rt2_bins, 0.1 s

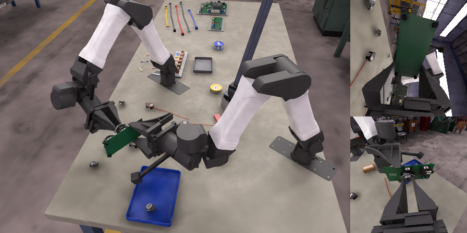R 449 -107 141, 7 94 -34, 98 -1 18, 18. L 427 -63 126, -1 -100 -1, 0 -1 100, 59. Camera 728 402 676, -53 -52 -67, -70 72 -1

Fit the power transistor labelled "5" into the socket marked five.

0 129 129 128 128 128 127 227 129 129 128 128 128 129 88
